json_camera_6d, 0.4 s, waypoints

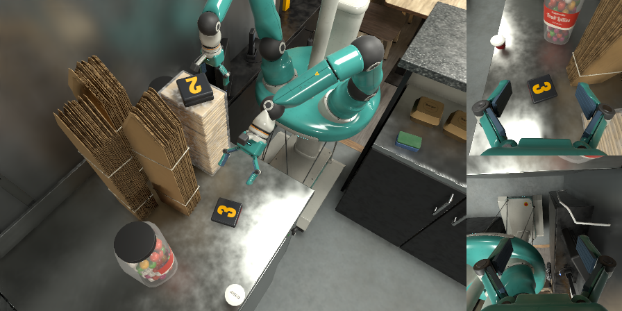R -71 -294 1213, 3 54 84, -81 -48 34, 96. L 3 59 976, -48 86 17, -78 -51 36, 96. Camera 1049, -3 -54 -84
{"right": {"position": [-0.071, -0.294, 1.213], "rotation": [-0.584, 0.693, -0.424, -0.811, -0.477, 0.339], "gripper": 0.096}, "left": {"position": [0.003, 0.059, 0.976], "rotation": [-0.394, -0.038, -0.918, -0.781, -0.512, 0.357], "gripper": 0.096}}

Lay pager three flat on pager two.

{"right": {"position": [-0.071, -0.294, 1.213], "rotation": [-0.584, 0.693, -0.423, -0.811, -0.476, 0.339], "gripper": 0.096}, "left": {"position": [-0.028, 0.183, 1.073], "rotation": [-0.213, 0.035, -0.977, -0.949, -0.247, 0.198], "gripper": 0.096}}
